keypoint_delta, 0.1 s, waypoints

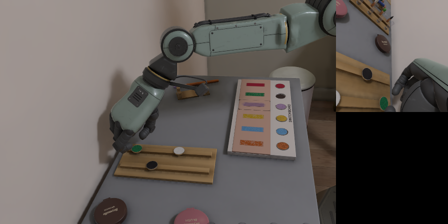R -139 510 604, -24 94 23, -68 0 -73, 13, tips 23 33 129, 23 79 131, 8 52 89, -13 48 79. Base. Camera 548, -6 58 81, 99 11 0

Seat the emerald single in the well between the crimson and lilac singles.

R500502501502501502495500495t500500500i500500500m500500500r500500499 B500500500
